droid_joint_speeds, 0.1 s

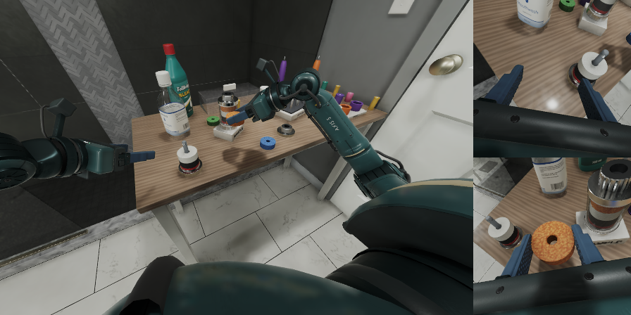R joints 42 48 -16 114 -103 73 -5, 521 -200 142, 59 60 -54, 71 -70 -1, 55. L joints 63 50 -55 125 59 -60 -151, 492 87 113, 61 -56 -56, -67 -75 1, 80. Torso joints 246. Base. Head -23 42. Camera 106 -32 371, 69 -29 -67, -38 -92 0

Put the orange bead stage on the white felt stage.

[0.20, -0.48, -0.23, -0.04, -0.03, 0.20, -0.14, 0.58, -0.05, 0.01, -0.02, 0.00, -0.05, 0.04, 0.00, 0.27, 0.020, 0.000, 0.000, 0.00, 0.00, 0.00]
